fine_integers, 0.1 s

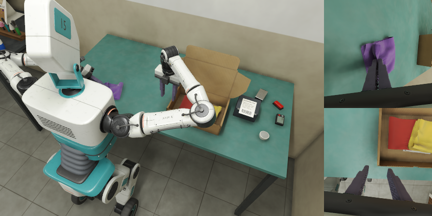R 357 -301 173, 0 0 -100, -10 -100 0, 52. L 385 125 29, 22 -69 -69, 21 -65 73, 3. Base. Camera -360 -579 1018, 58 25 -77, 40 -91 1
35719,-30132,17319,-31355,1533,-8,5169,38509,12518,2877,23067,3627,1552,317,0,0,0

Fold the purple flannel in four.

35725,-30135,17316,-31356,1533,-7,5169,38359,12870,2709,23414,3699,1460,0,-6,1,1
